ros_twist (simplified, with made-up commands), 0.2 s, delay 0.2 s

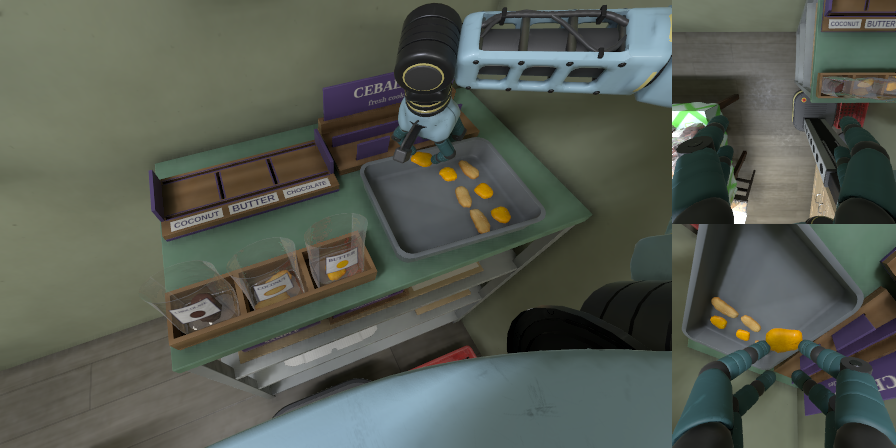R 452 -320 1025, 19 -37 -91, 80 59 -7, 28, tips 18 -22 131, 19 23 131, -19 16 130, -19 -17 130. L 329 319 1221, 0 0 -100, 0 -100 0, 112, tips 19 66 131, 19 -66 131, -19 -66 131, -19 66 131. Base. Head -20 57. Camera 118 -24 1415, 51 -18 -84, -34 -94 0

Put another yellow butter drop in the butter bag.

right_twist: {linear: {x: -0.052, y: 0.143, z: 0.054}, angular: {x: 0.18, y: 0.26, z: 0.62}}
right_gripper: {position: 0.013}
right_thumb: {thumb_x: 0.000, thumb_y: 0.000, thumb_z: 0.000}
right_index: {index_x: 0.000, index_y: 0.000, index_z: 0.000}
right_middle: {middle_x: 0.000, middle_y: 0.000, middle_z: 0.000}
right_ring: {ring_x: 0.000, ring_y: 0.000, ring_z: 0.000}
left_twist: {linear: {x: 0.000, y: 0.000, z: 0.000}, angular: {x: 0.00, y: 0.00, z: 0.00}}
left_gripper: {position: 0.112}
left_thumb: {thumb_x: 0.000, thumb_y: 0.000, thumb_z: 0.000}
left_index: {index_x: 0.000, index_y: 0.000, index_z: 0.000}
left_middle: {middle_x: 0.000, middle_y: 0.000, middle_z: 0.000}
left_ring: {ring_x: 0.000, ring_y: 0.000, ring_z: 0.000}
cmd_vel: {linear: {x: 0.000, y: 0.000}, angular: {z: 0.00}}
head: {pan: 0.00, tilt: 0.00}
